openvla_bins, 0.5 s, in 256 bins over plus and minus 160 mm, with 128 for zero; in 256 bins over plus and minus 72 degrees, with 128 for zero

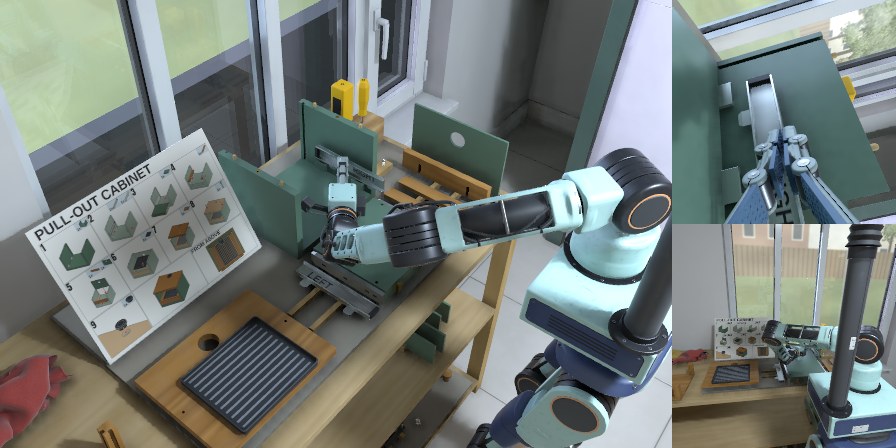R 16 -139 1626, 1 -68 73, 0 -73 -68, 2. Base. Camera 1119, 0 -73 -68

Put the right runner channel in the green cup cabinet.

103 116 145 128 128 128 0 128 128 128
